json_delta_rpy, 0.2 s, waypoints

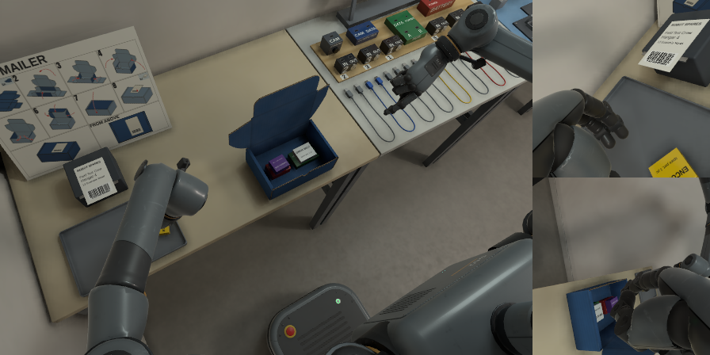R 535 -303 1085, 44 24 -87, -49 87 0, 0, tips 35 77 94, 30 110 120, 6 40 65, -13 37 59. L 545 376 952, -1 0 -100, -34 -94 0, 56, tips 17 -10 124, 27 -83 124, 6 -83 124, -13 -40 66. Base. Camera 213 315 1791, 34 -26 -90, -49 -87 7

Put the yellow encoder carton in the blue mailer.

{"right": {"position": {"x": 0.1, "y": 0.2, "z": 0.2}, "rotation": {"roll": 0.0, "pitch": 0.2, "yaw": 0.1}, "thumb": {"thumb_x": 0.0, "thumb_y": 0.2, "thumb_z": -0.3}, "index": {"index_x": 0.1, "index_y": 1.2, "index_z": -0.3}, "middle": {"middle_x": 0.0, "middle_y": -0.3, "middle_z": 0.3}, "ring": {"ring_x": 0.1, "ring_y": 0.0, "ring_z": -0.1}}, "left": {"position": {"x": 17.9, "y": -5.3, "z": -67.4}, "rotation": {"roll": 0.0, "pitch": 0.2, "yaw": -0.2}, "grip": 0.52, "thumb": {"thumb_x": 0.0, "thumb_y": -3.5, "thumb_z": 0.0}, "index": {"index_x": 0.0, "index_y": 1.5, "index_z": 0.0}, "middle": {"middle_x": 0.0, "middle_y": 2.2, "middle_z": 0.0}, "ring": {"ring_x": -0.2, "ring_y": -0.1, "ring_z": -0.4}}}
